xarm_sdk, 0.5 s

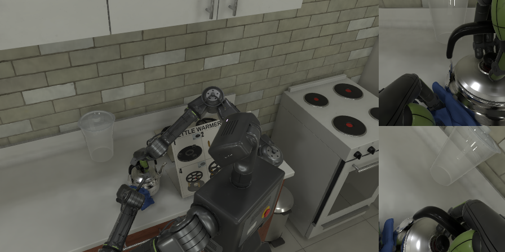R 488 4 111, -2 -1 -100, 99 -13 -2, 32, tips 15 23 125, 21 71 125, 4 69 124, -13 71 122, -28 73 109. L 456 81 33, 7 -52 -85, -99 -15 1, 3, tips 8 -34 125, 21 -48 125, 4 -56 128, -13 -48 122, -28 -48 109. Base. Camera -307 676 1206, 49 -60 -63, -75 -66 5
right.set_servo_cartesian([488.5, 3.8, 110.8, -178.8, 0.6, 82.5])
right.set_gripper_position(281)
right.move_thumb(14.9, 22.9, 124.6)
right.move_index(21.3, 70.7, 125.3)
right.move_middle(4.3, 68.7, 124.2)
right.move_ring(-12.7, 71.2, 121.7)
right.move_little(-27.7, 73.3, 108.9)
left.set_servo_cartesian([455.9, 80.9, 32.9, 179.2, -31.6, -80.9])
left.set_gripper_position(30)
left.move_thumb(8.4, -33.7, 125.4)
left.move_index(20.6, -48.1, 124.9)
left.move_middle(4.2, -56.1, 127.5)
left.move_ring(-12.9, -47.7, 121.5)
left.move_little(-27.9, -48.4, 109.4)
base.move(0.0, 0.0, 0.0)

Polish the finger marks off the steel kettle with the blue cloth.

right.set_servo_cartesian([484.0, 3.8, 98.3, -177.1, 0.7, 82.7])
right.set_gripper_position(342)
right.move_thumb(15.1, 22.4, 124.5)
right.move_index(20.4, 67.5, 124.9)
right.move_middle(4.0, 86.0, 130.1)
right.move_little(-27.8, 73.3, 108.9)
left.set_servo_cartesian([482.9, 83.8, 32.7, 179.3, -33.3, -87.6])
left.set_gripper_position(0)
left.move_thumb(18.4, -69.6, 110.2)
left.move_index(19.1, -32.6, 117.7)
left.move_middle(4.5, -43.1, 121.1)
left.move_ring(-12.7, -46.9, 121.2)
base.move(-0.1, -0.1, 0.0)
